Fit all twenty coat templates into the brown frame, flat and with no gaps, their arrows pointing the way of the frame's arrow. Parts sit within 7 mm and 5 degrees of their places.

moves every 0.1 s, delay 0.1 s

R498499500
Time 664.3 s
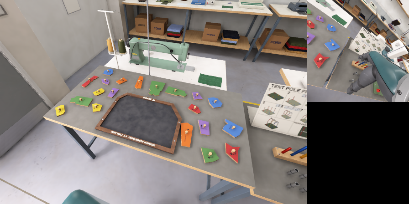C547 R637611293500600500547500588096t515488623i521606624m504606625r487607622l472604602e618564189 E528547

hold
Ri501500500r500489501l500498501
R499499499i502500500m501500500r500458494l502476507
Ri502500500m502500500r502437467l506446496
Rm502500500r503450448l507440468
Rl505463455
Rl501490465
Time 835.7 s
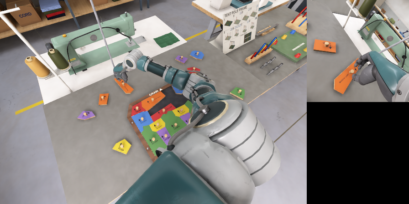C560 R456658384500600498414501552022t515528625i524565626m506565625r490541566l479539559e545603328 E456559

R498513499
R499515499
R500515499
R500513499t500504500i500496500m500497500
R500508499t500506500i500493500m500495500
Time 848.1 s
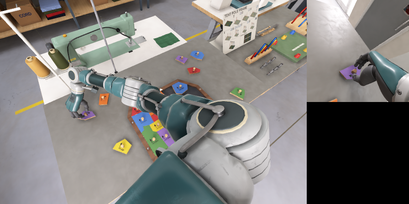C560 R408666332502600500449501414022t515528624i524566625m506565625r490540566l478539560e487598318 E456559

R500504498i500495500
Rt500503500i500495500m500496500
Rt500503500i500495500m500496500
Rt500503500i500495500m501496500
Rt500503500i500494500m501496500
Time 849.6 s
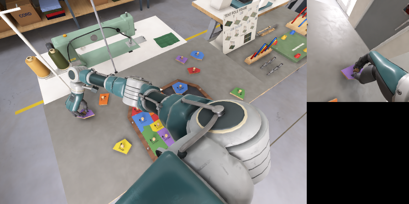C560 R410660332502600500447501415005t515535624i524556626m506554625r490540562l479539556e493600321 E456559

R526478505500518500500t501508498i499493498m500497499r500501497l501501498
R540488508500527500500l500501498
R550495511500535500500t501509497r500501497l500500498
R558499513500542500500t501510497i498492497m500497499l500500498
R561500513500545500500t502511497r500501498l500501498
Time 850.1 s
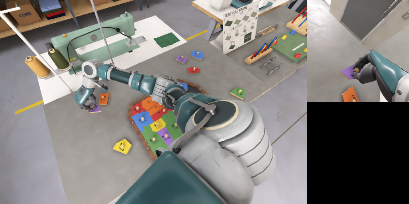C560 R428652337502600500415501448004t514535624i524555626m506553625r490541558l479540553e528608326 E456559

R562500513500546500500
R561499514500546501500r500501499
R561499514500546500500e566496476
R562500514500545500500e558496471
R562500514500546500500e549498467
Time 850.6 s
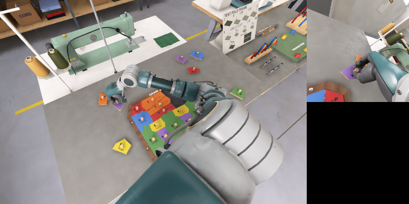C560 R460652345501600500404501528004t514536624i524555626m506553625r490542556l478542551e565607315 E456559

R562500515500546499500e541501465
R562501515500547499500
R563501515500547499500
R563501515500547499500
R564501516500547499500
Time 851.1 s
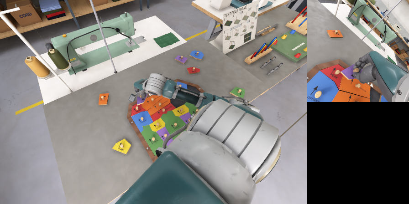C559 R493652353500600500456500590004t514536624i524555626m506553625r490542556l478542551e580609296 E456559

R564502515500547499500
R564502515499547499500
R563502515499547499500
R563503515499547499500i498491497r499501499e487513489
R563503515499547499500e485511496
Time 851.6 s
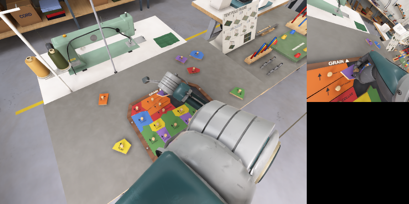C559 R529652363500600501544499590003t514536624i524555626m506553625r490542556l478542551e578616283 E456559

R562503514499546499500e483511502
R558504513499543500500e482510507
R552507511498539500500e482508511
R541510508498532500500e484506513
R530513506499525500500e487504511
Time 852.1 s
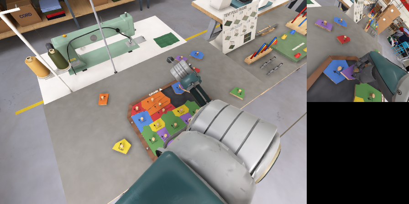C559 R556653370500600501591500542003t514536624i524555626m506553625r489543556l478542551e570621286 E456559

R520512503499517500500
R512509501499510499500
R505506499t503510497i497491496m500498499
R500502499500501500500
hold
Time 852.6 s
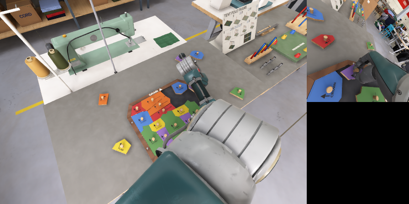C560 R564658371501600500598499522004t514535624i524555626m506553625r489543556l478542551e568621288 E456559

Rt502507498i498493497m500501500
hold
Rm500499500
Ri499492497m500499500
hold
